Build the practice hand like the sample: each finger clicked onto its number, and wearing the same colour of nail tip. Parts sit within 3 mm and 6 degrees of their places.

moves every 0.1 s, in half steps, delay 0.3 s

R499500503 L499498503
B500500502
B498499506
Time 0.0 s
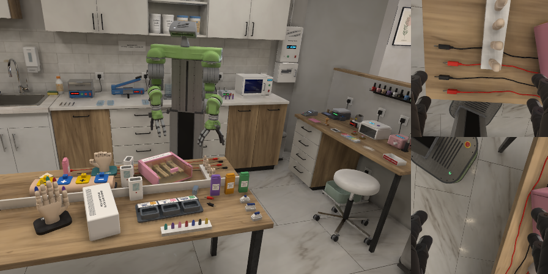C522 R430668679507600499549496413126t518426647i518574647m482574647r482426647e416634750 L517668641497600494406495466126t518574647i518426647m482426647r482574647e514631717

R501498502 B497497512
B495496519
B493494526
B491493532
B490491538
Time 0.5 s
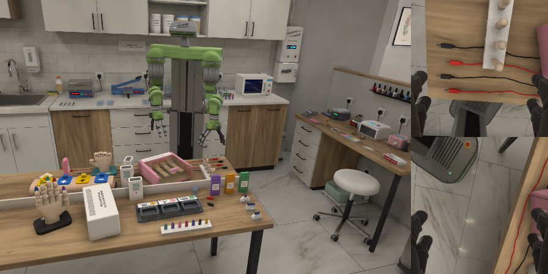C522 R431668679507600500551496414126t518426647i518574647m482574647r482426647e416634750 L519668642497600494407495465126t518574647i518426647m482426647r482574647e515631719

B489491544
B487489550
B486488555
B484486560
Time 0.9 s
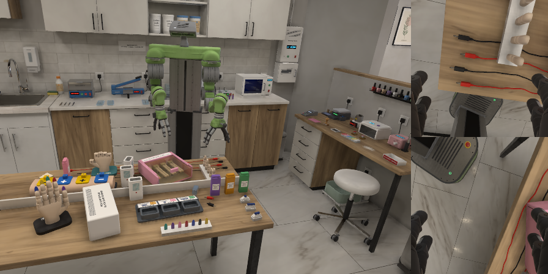C522 R437668680507600500558496419126t518426647i518574647m482574647r482426647e415634749 L527668651498600493410495457126t518574647i518426647m482426647r482574647e516631727

B483486564
B482485569
B482484573
B481482577
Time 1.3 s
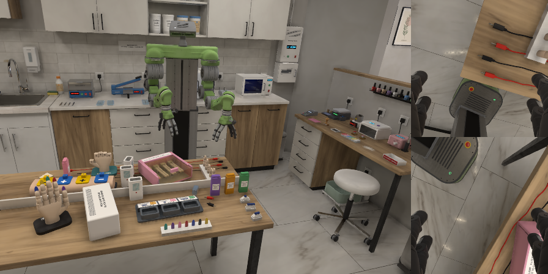C522 R447668682507600501570496428126t518426647i518574647m482574647r482426647e415634748 L541668668499600493418495443126t518574647i518426647m482426647r482574647e518631741

B480481581
B479481583
B478481585
B478480587
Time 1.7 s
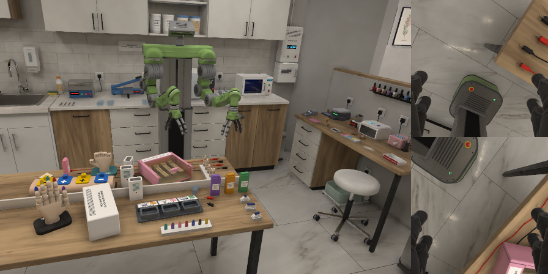C522 R459668689506600502583496444126t518426647i518574647m482574647r482426647e414634746 L554668694500600493431495428126t518574647i518426647m482426647r482574647e517631761

B478479589
B478479590
B477480590
B477480590
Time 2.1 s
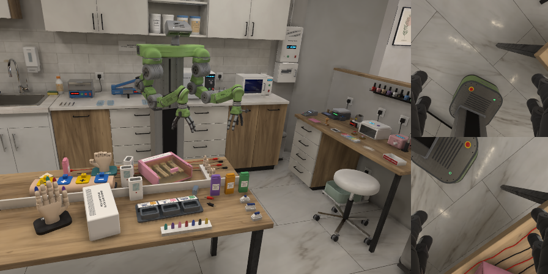C522 R472668699505600504594496466126t518426647i518574647m482574647r482426647e415634743 L563668727502600493451495413126t518574647i518426647m482426647r482574647e510631783

B478480589
B478479588
B478480587
B478480585
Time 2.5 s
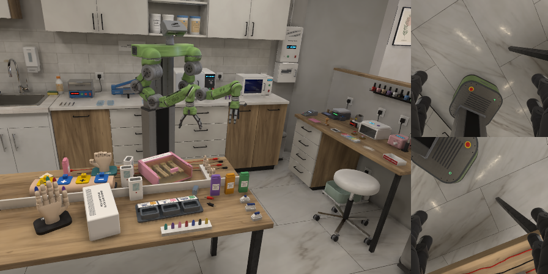C522 R482668713504600505600496491126t518426647i518574647m482574647r482426647e416634741 L563668763503600494475495403126t518574647i518426647m482426647r482574647e498631804

L497498499 B479481583
B480482580
B481483577
B482484573
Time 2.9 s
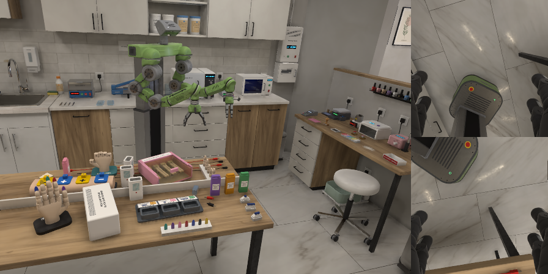C522 R489668728503600506599496516126t518426647i518574647m482574647r482426647e417634739 L554668797505600495500495400126t518574647i518426647m482426647r482574647e481631820

B482484569
B483485565
B485487560
B486488554
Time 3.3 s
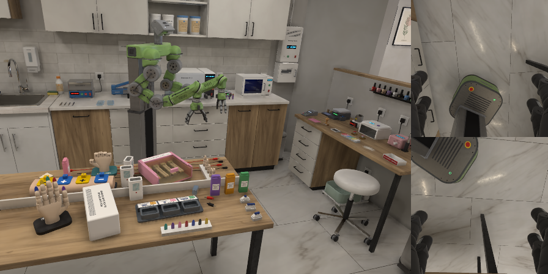C522 R491668743501600507593496538126t518426647i518574647m482574647r482426647e419634737 L539668824506600496522495403126t518574647i518426647m482426647r482574647e463631831

B487489549
B488490543
B491492538
B492494532
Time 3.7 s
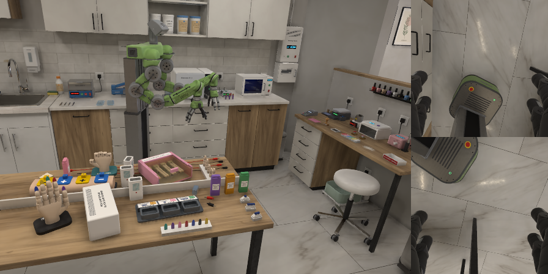C522 R490668754500600507584496553126t518426647i518574647m482574647r482426647e420634737 L523667843507600497539495408126t518574647i518426647m482426647r482574647e447631837

B494495525
B495496519
B497497512
B498499506
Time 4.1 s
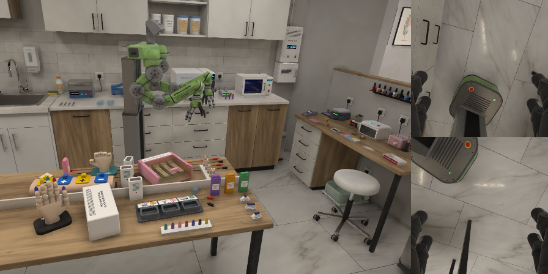C522 R489668762500600507578496563126t518426647i518574647m482574647r482426647e421634736 L512667854507600498549495413126t518574647i518426647m482426647r482574647e437631839

hold
hold
R511498478493502495500t500502500i500499500m500499500r500501500 L508482502502500495500
R529500452483504489500t500507500i500493500m500493500r500507500 L522462506501500490500
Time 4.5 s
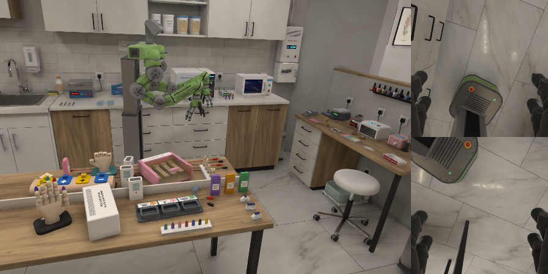C522 R488668764499600507575496566126t518426647i518574647m482574647r482426647e421634736 L508668857507600498552495415126t518574647i518426647m482426647r482574647e433631839

R546500422471506484500t500512500i500488500m500488500r500512500 L534438509503500485500
R557500400463508479500t500511500i500489500m500489500r500511500 L542426511507500483500
R561496387457508476500t500508499i500490499m500490499r500510499 L543422513506500481500
R561492378453508476500t500505500i500489500m500489500r500511500 L540430510507500483500
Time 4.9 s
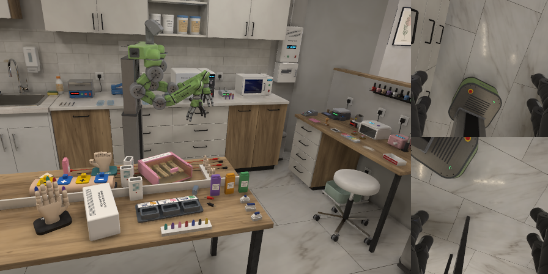C522 R491668760503600501576497565126t518429647i518571647m482571647r482429647e422634736 L510664858510599499552494415126t518574647i518426647m482426647r482574647e434630839

R559482374449506478500t500505500i500489500m500489500r500511500e513518500 L530444509504500486500
R554468374448506476500t500506500i500488500m500488500r500512500e512514500 L521460505503500489500
R549456377446506477500t500507500i500489500m500489500r500511500 L511478503
R546446379446506480500t500508500i500489500m500489500r500511500
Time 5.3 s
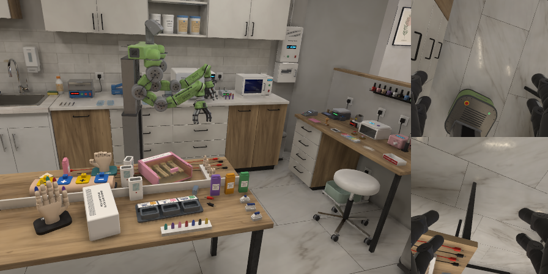C522 R504667737517595473579503561098t518442647i518556647m482556647r482444647e425638736 L519649860522597503551491414126t518574647i518426647m482426647r482574647e440625841

R540434382444504481500t500508500i500488500m500488500r500512500 L497496499
R537426384442504482500t500509500i500488500m500488500r500512500
R532416391440502483500t500509500i500488500m500488500r500512500
R529408400439502485500t500510500i500488500m500488500r500512500
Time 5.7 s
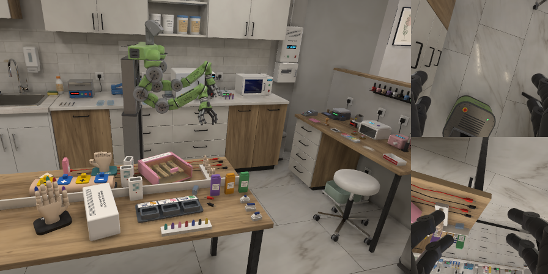C522 R515659711527576441583513554076t518450647i518542647m482542647r482458647e428641736 L523644861527596504550490414126t518574647i518426647m482426647r482574647e442624842

R527398408437500489500t500512500i500494500m500494500r500506500e513504495
R526392415434498493500t500512500i500495500m500495500r500505500
R526384427429496495500t500512500
R530380438425496500500t500511497i500481494m500481494r500519494
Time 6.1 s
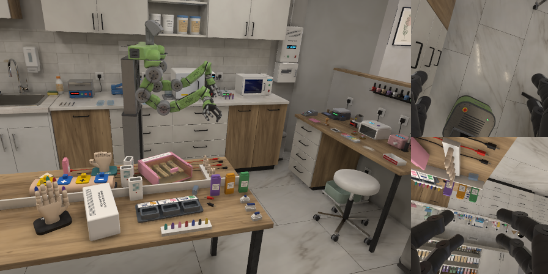C522 R522641688532544416586524545050t518462647i518528647m482528647r482472647e431644735 L522644861527596504550490414126t518574647i518426647m482426647r482574647e442624841

R536376453420494507500t500502500i500499500m500499500r500501500
R541376466416490514500t500500501
R549388482414488522500t500499501
R559408495416488530500
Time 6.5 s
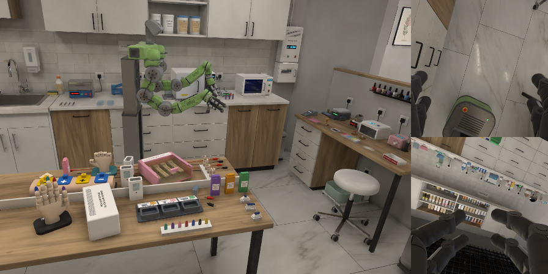C522 R528617672534499406586540531026t518477646i518519646m482519646r482481646e435645733 L522644861527596504550490414126t518574647i518426647m482426647r482574647e442624841

R571436505419486540500
R579464507424486548500
R582500501431488558500
R582530492438492566500
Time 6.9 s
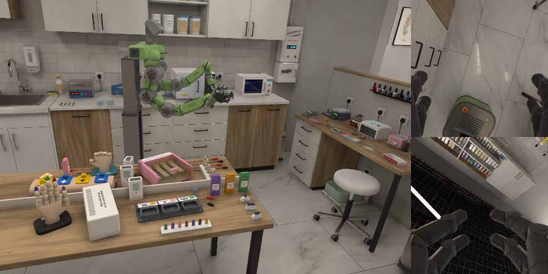C522 R539593667544454423577564506029t518477646i518522647m482522647r482478647e440646729 L522644861527596504550490414126t518574647i518426647m482426647r482574647e442624841

R578562476445494571500
R567588459453498576500
R548606442463502577500
R530612429471504575500
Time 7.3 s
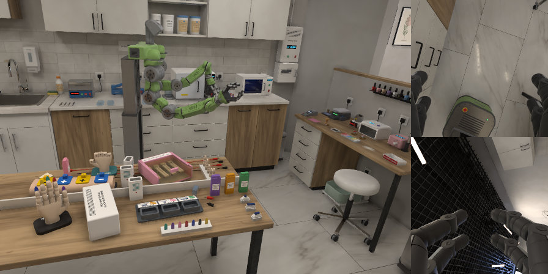C522 R557591668569446453548584474029t518478646i518522647m482522647r482478647e444647723 L523644861527596504550490414126t518574647i518426647m482426647r482574647e442624841

R509614420478508572500
R491612416482510567500
R474608414487514564500
R462600414490516560500
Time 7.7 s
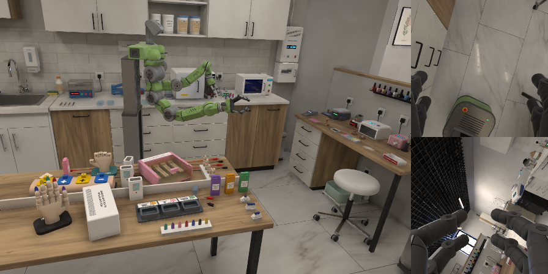C522 R569612658590477464502586449029t518478646i518522647m482522647r482478647e447648716 L523644861527596504550490414126t518574647i518426647m482426647r482574647e442624841

R449594411493518558500
R439588413497518557500
R425580418498520554500
R415574419498522551500
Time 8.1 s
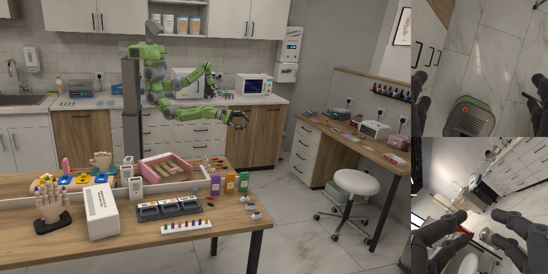C522 R565635640589514456460571442029t518478646i518522647m482523647r482478647e448644711 L522644861527596504550490414126t518574647i518426647m482426647r482574647e442624841

R407566421500522550500
R400560425500524550500
R394550431502524549500
R388544436503526546500
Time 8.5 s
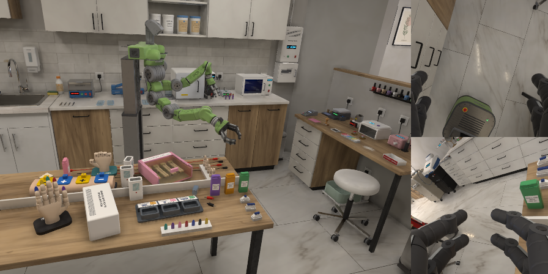C522 R550654622571544445430549448029t518478646i518523647m482523647r482478647e448640706 L523644861527596504550490414126t518574647i518426647m482426647r482574647e442624841

R392530445502524542500
R401526456502522538500
R421516468502518529500
R444508481500514521500
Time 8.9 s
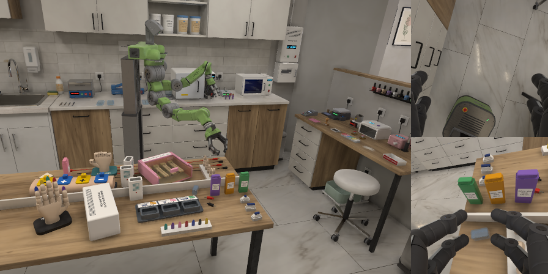C522 R528666606542564436410522462029t518478646i518523647m482523647r482478647e447637701 L523644861527596504550490414126t518574647i518426647m482426647r482574647e442624841

R470502491500508512500
hold
hold
hold
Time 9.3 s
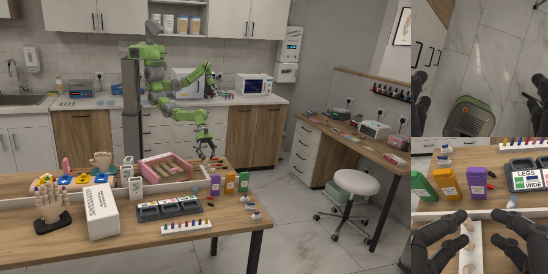C522 R510671599519571433403502474029t518478646i518523647m482523647r482478647e447635698 L522644861527596504550490414126t518574647i518426647m482426647r482574647e442624841

hold
hold
R497496504 L496498505
hold
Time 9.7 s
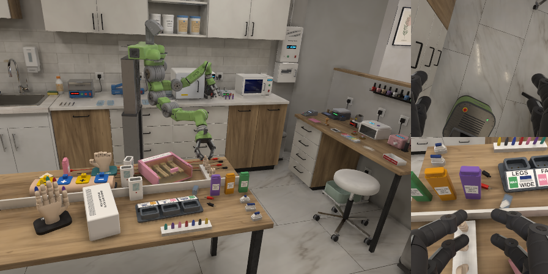C522 R509671598517572433403500476029t518478646i518523647m482523647r482478647e447635698 L523644861527596504550490414126t518574647i518426647m482426647r482574647e442624841

L495500503
hold
hold
R507514505
R521530509500498500500
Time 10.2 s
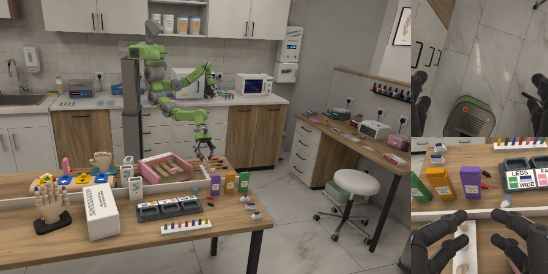C522 R509671599517572433403500476029t518478646i518523647m482523647r482478647e447635698 L522644861527596504550490414126t518574647i518426647m482426647r482574647e442624842

R537546514500496500500
R545552516500494500500
R535564515
R515564507
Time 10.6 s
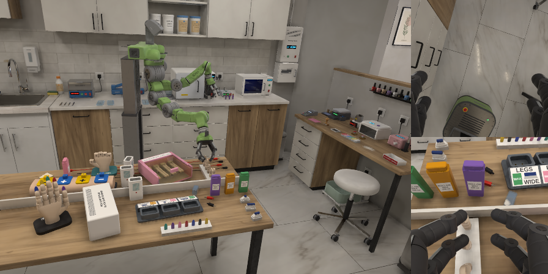C522 R512675599517572433403500475029t518478646i518523647m482523647r482478647e448636698 L522644861527596504550490414126t518574647i518426647m482426647r482574647e442624841

R502552504
R496534502
R496516502
hold
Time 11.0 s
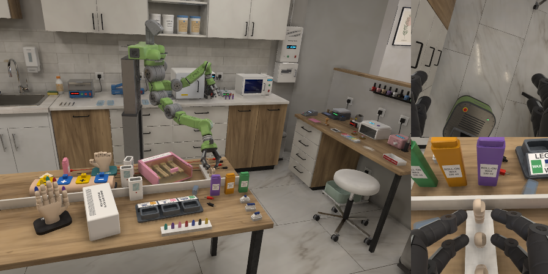C522 R519688601518572433404500473029t518478646i518523647m482523647r482478647e452637697 L522644861527596504550490414126t518574647i518426647m482426647r482574647e442624841

hold
Rt500502500i500497500m500497500r500503500
Rt500508500i500495500m500495500r500506500
Rt500509500i500494500m500494500
Rt500504500i500494500m500494500r500506500
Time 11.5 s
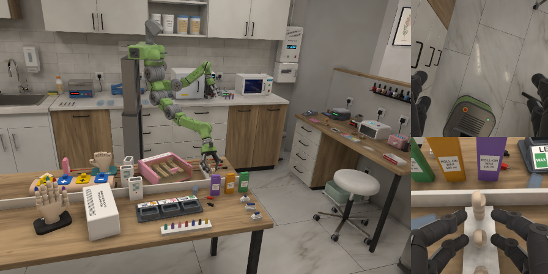C522 R518692601519572433404500473029t518478646i518523647m482523647r482478647e452638697 L522644861527596504550490414126t518574647i518426647m482426647r482574647e442624841

Rt500503500i500494500m500494500r500505500
Rt500503499i500495498m500495498r500505498
Rt500506498i500492496m500491496r500510496
Rt500505498i500493497m500490496r500510496
